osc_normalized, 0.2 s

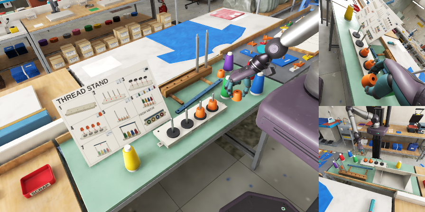R 404 -54 109, 0 0 -100, 64 77 0, 33, tips 15 20 125, 24 68 126, 7 69 125, -10 43 56, -22 42 51. Base. Camera -110 528 690, 71 -29 -64, -46 -88 -11

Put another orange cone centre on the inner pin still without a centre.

[-0.004, 0.273, 0.095, 0.008, -0.001, -0.042, 0.62, 0.000, 0.000, 0.000, 0.000, 0.000, 0.000, 0.000, 0.000, 0.000, 0.000, 0.000, 0.000, 0.000, 0.000, 0.000, 0.000, 0.000, 0.000]
